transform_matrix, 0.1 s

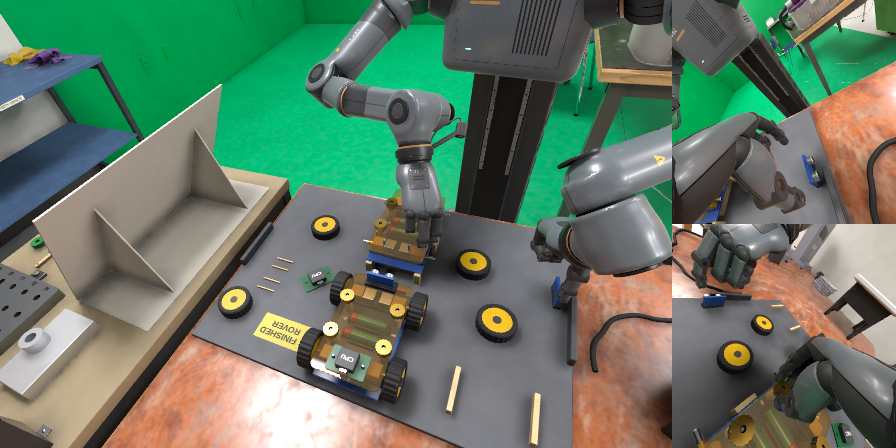R 522 -5 82, 0 0 -100, 85 52 0, 14, tips 12 30 123, 25 61 125, 6 61 124, -14 43 57. L 514 216 86, -2 -1 -100, 92 40 -3, 45, tips 17 -4 123, 27 -88 125, 6 -44 75, -13 -40 66. Camera 992 161 595, -56 -45 -69, -53 84 -12
right matrix: -0.521 0.854 0.001 0.522 0.854 0.521 -0.001 -0.005 -0.001 0.000 -1.000 0.082; gripper: 0.014; thumb: 0.012 0.030 0.123; index: 0.025 0.061 0.125; middle: 0.006 0.061 0.124; ring: -0.014 0.043 0.057
left matrix: -0.396 0.918 -0.025 0.514 0.918 0.396 -0.007 0.216 0.003 -0.025 -1.000 0.086; gripper: 0.045; thumb: 0.017 -0.004 0.123; index: 0.027 -0.088 0.125; middle: 0.006 -0.044 0.075; ring: -0.013 -0.040 0.066

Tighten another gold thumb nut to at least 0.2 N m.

right matrix: -0.335 0.942 0.001 0.521 0.942 0.335 0.000 -0.005 0.000 0.001 -1.000 0.081; gripper: 0.000; thumb: 0.024 0.063 0.109; index: 0.023 0.042 0.117; middle: 0.006 0.045 0.116; ring: -0.013 0.042 0.057
left matrix: -0.396 0.918 -0.024 0.514 0.918 0.395 -0.006 0.216 0.004 -0.025 -1.000 0.087; middle: 0.006 -0.043 0.075
